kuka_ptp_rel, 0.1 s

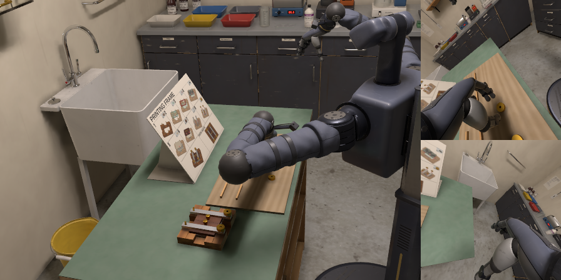R joints 96 53 -62 107 -106 97 -132, 538 -248 292, 0 0 -100, 100 0 0, 96, tips 15 -12 123, 21 106 124, 4 106 125, -13 107 122, -28 104 102. L joints 82 76 -89 140 75 -51 15, 373 178 67, -1 0 -100, -61 80 1, 35, tips 15 -22 124, 24 -72 126, 7 -72 125, -10 -40 66, -21 -39 60. Torso joints 656. Base. Camera -607 1228 966, 68 -54 -50, -65 -75 -8

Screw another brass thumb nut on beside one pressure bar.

R: PTP_REL {A1 -0.07, A2 0.08, A3 0.00, A4 -0.07, A5 0.00, A6 -0.10, A7 -0.12}
L: PTP_REL {A1 -0.39, A2 -0.19, A3 -0.24, A4 -0.18, A5 -0.63, A6 0.26, A7 0.14}
L: GRIP(35.4)
